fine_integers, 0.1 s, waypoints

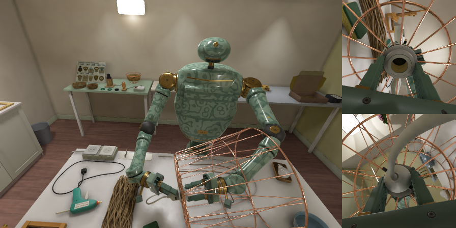R 572 -130 164, 36 93 -1, -25 9 -96, 38. L 562 -72 171, 27 -95 -15, -29 -23 93, 48. Base. Camera 988 -114 794, -86 -9 -51, -13 99 3
57211,-12954,16426,-15016,4923,-731,3840,56183,-7177,17142,17438,-670,4642,4838,0,0,0

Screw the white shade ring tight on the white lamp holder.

57280,-12973,16488,-15004,5030,-761,0,56168,-7205,17149,17360,-4615,7840,3825,-9,-18,4
